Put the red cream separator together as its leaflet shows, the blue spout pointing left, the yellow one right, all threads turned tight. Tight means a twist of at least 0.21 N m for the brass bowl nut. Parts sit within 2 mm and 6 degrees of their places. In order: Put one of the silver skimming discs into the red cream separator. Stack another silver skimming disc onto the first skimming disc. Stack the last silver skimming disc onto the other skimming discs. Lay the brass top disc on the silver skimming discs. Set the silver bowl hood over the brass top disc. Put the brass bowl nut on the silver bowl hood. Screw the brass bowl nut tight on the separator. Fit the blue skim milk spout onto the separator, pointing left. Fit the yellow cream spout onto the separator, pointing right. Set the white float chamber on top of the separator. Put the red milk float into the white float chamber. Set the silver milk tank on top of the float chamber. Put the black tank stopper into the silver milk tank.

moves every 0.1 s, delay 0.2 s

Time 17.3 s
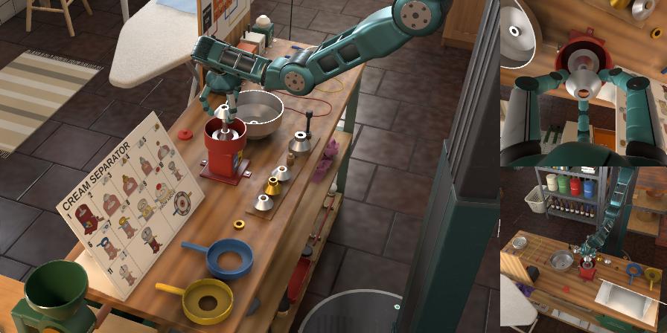C541 R482768619501600500443500418055t500465652i531518652m469518653e531707575

hold
hold
R501508500
R502517500
R502524500
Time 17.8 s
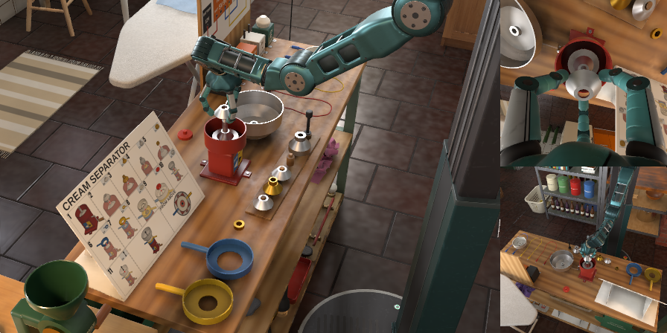C541 R482768619501600500443501418055t500465652i531518652m469518653e531707575

R501526501
R500525500
R500522500
R500515500
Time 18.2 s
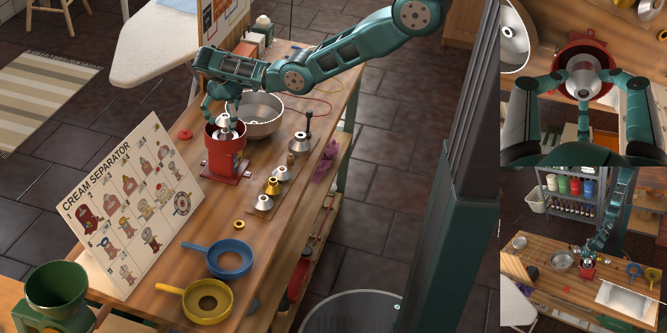C541 R483777620501600500443501418055t500465652i531518652m469518653e530706576

R500509500
R500504500
hold
hold
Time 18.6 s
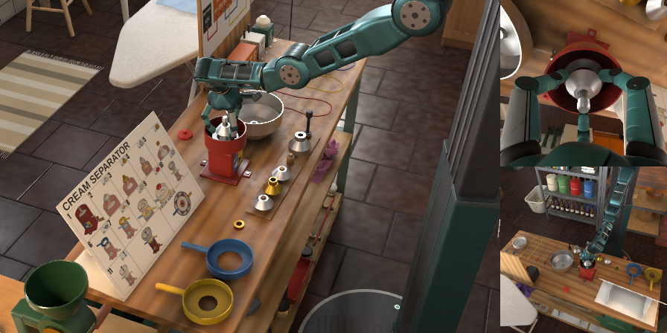C541 R483784620501600500443501418055t500465652i531518652m469518653e528703577

Rt500503499i497498499m504497498
Rt500501500i499499500m501499500
Rt500499500i501500500m499500500
Rt500499500i501501500m499501500
Rt500498500i502501500m498501500
Rt500497500i503502500m498501500
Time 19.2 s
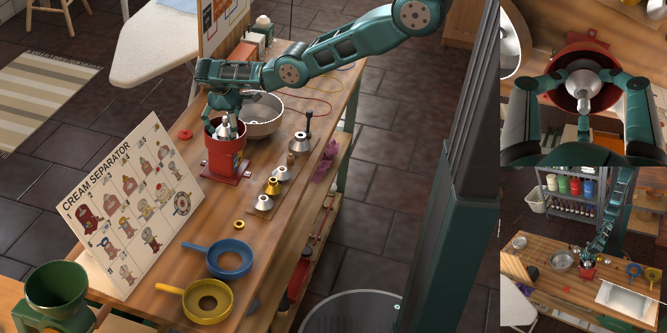C541 R483784620501600500443501418056t500463653i531518652m468519653e528703577

Rm497502500
Ri504502500
Rm497502500
Ri504503500
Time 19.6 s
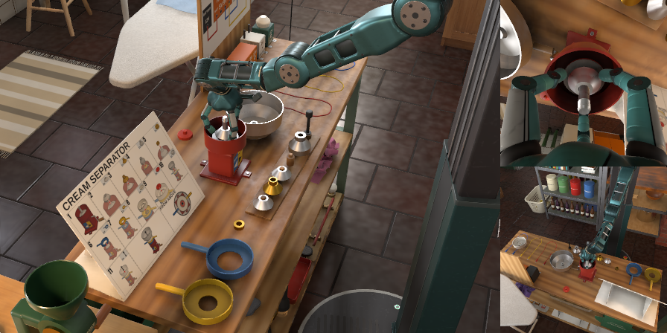C541 R483784620501600500443500418059t500461653i532518652m467519653e528703577

Ri505503500m497502500
Rm496502500
hold
R500500499i506503501m496503501
R500492499
R500482499i506503501m496502501
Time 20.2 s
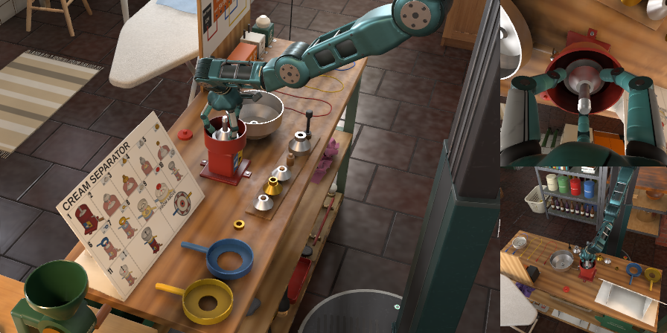C541 R483784620500600500443500418061t500460653i533519652m466520652e528703577

R501467499500501500500i501500500m500500499
R506457498500502500500t500499500i498499500m502499500
R519459495500502500500i497498500
R532470493500502500500m502499500
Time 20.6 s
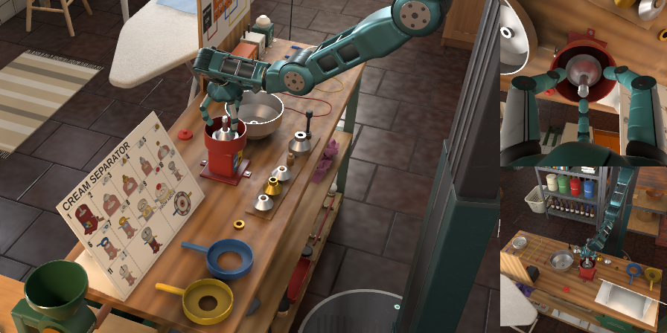C541 R483774619500600500442500418068t500460653i538522653m463521653e531707575

R541493490500502499500
R544514489500502499500
R544529489499502499500
R541534490499502499500
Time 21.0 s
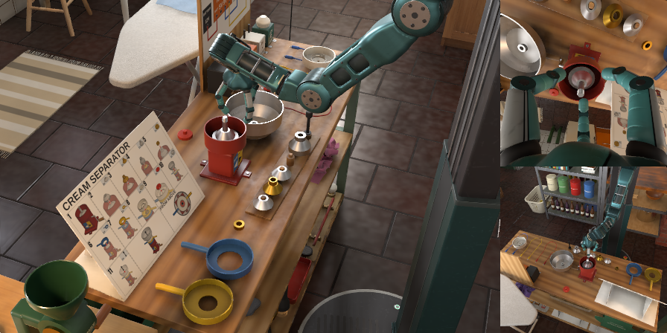C541 R496766616500600501440500420065t500460653i535520653m465520653e541717571

R538537490500502499500
R535539490500502500500
R531542491500502500500
R527544492500502500500
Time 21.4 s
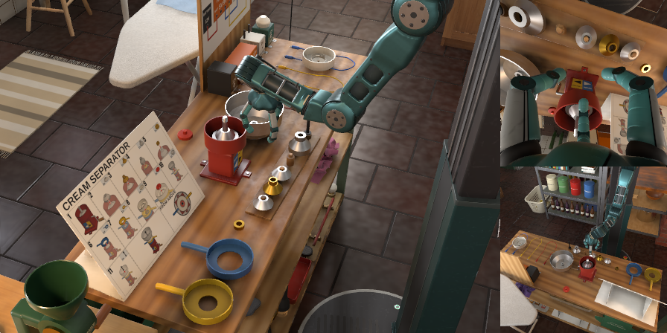C541 R513780611501600500438500422064t500460653i535520653m465520653e557727565

R521543494500502500500
R515539496
R508528498500501500500
R503518500
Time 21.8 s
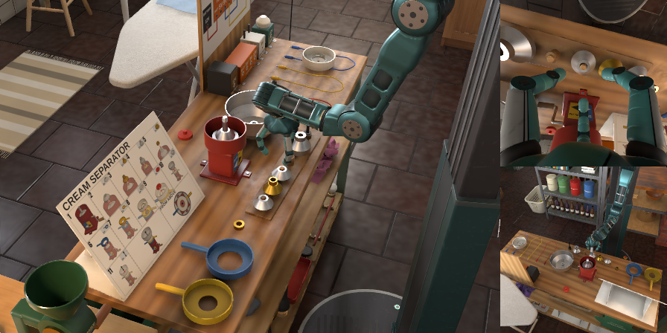C541 R524798608500600500435500424064t500460653i535520653m465520653e567731560

R500509500
R500505500
hold
hold
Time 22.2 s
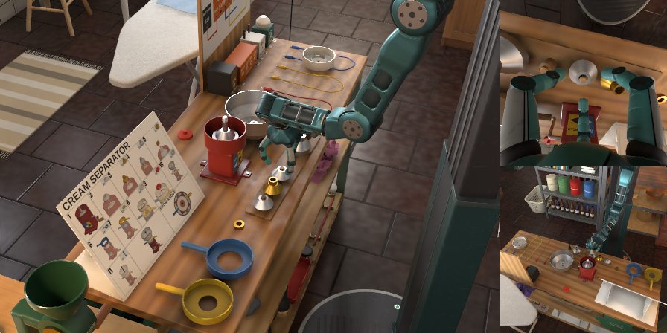C541 R525805608500600500435500424064t500460653i535520653m465520653e567731560

R500500500
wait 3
R500510500
R501520500
R501523500
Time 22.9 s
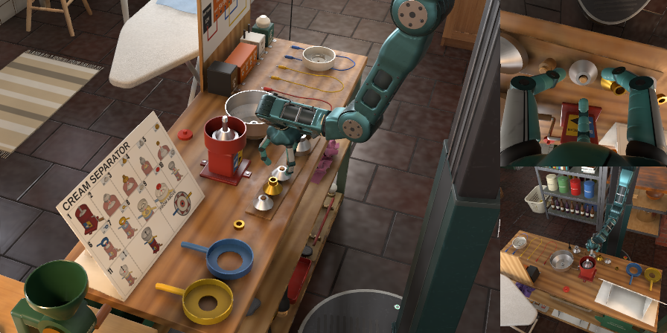C541 R525805608500600500435500424064t500460653i535520653m465520653e567731560

R500520500
R499513500
R500507500
R501503500
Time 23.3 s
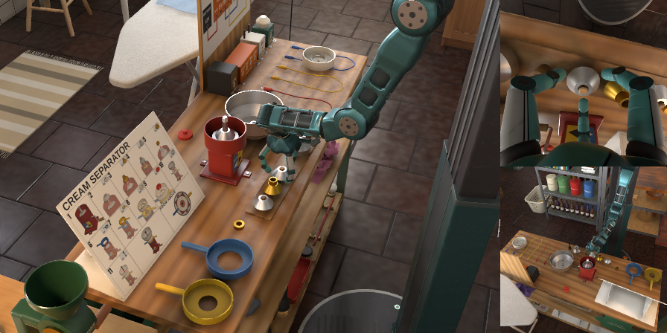C541 R525814608501600500435500424064t500460653i535520653m465520653e564730562

hold
hold
Rt500503500i497498500m503498500
Rt500505500i495497500m505497500
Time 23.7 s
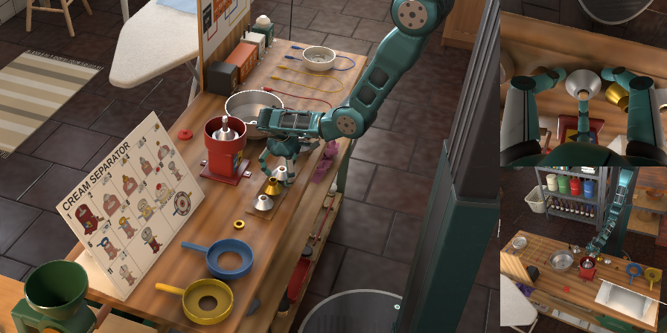C541 R525816608500600500435500424064t500460653i535520653m465520653e563730562

Rt500505500
Rt500502499i497498499m503499499
Rt500504498i495497498m505497498
Rt500504499
Rt500505500i495497499m505497499
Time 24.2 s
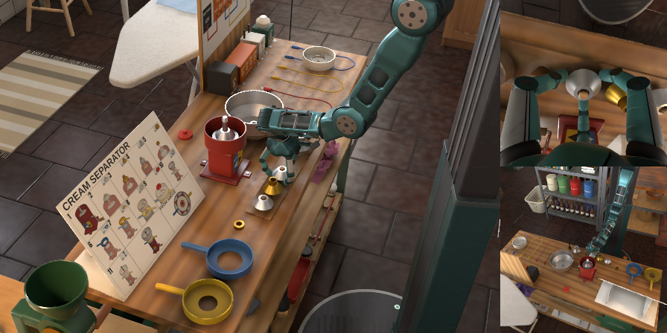C541 R525816608500600500435500424056t500463652i532518653m468518652e563730562

Rt500504500
hold
Rm505497499
hold
R500498500
R500490500
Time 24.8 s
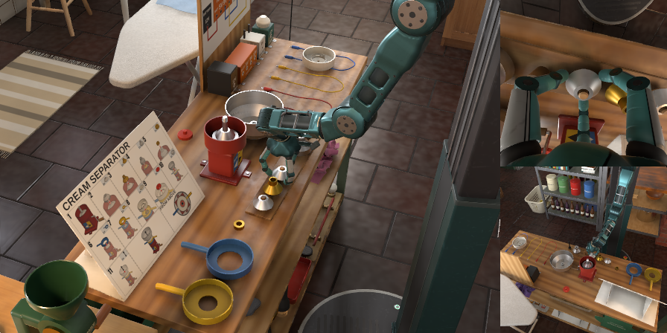C541 R525816608500600500435500424055t500464653i531518652m469518652e563730562

R499479500
R498464500
R495451501500499500500
R489447502500498500500
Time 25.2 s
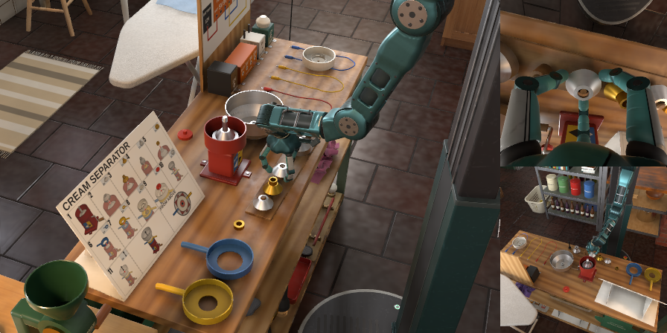C541 R525812608500600500435500424055t500464653i531518652m469518652e565730561

R481448505500498500500
R472451507500498499500
R466455509500497499500
R461459510
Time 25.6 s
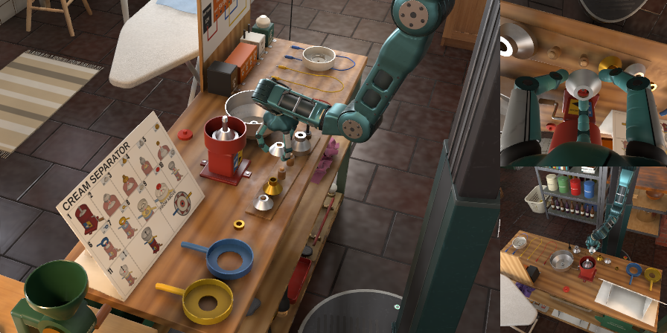C541 R521791609500600500437500423055t500464653i531518652m469518652e566730560

R458463511499498500500
R455467512499497500500
R453471513500497500500
R453480512500498500500
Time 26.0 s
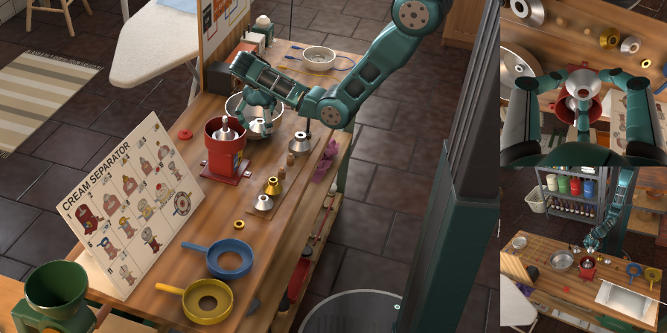C541 R505773613500600500439500421055t500464653i531518652m469518652e551724567

R457490511500498500500
R471501508
R486508504500499501500
R496509501
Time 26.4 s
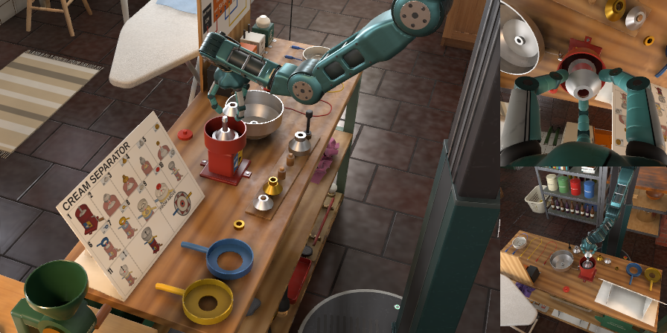C541 R486765618501600500442501418055t500464653i531518652m469518652e534711574

R499505500
hold
R500502500
hold
